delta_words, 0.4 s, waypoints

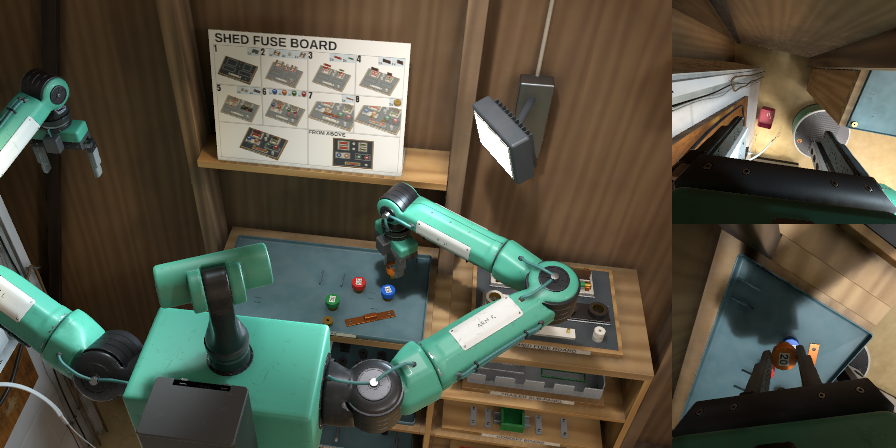R 114 1287 1190, -1 100 4, 50 4 -87, 33. L -607 1046 1276, 0 100 0, 99 0 -15, 110. Base. Camera 1387, -1 69 72, 100 2 0

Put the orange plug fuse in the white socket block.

R right 148 up 7 near 31 tipnear 2 ccw 14 close 10 L right 0 tipaway 0 B500500500
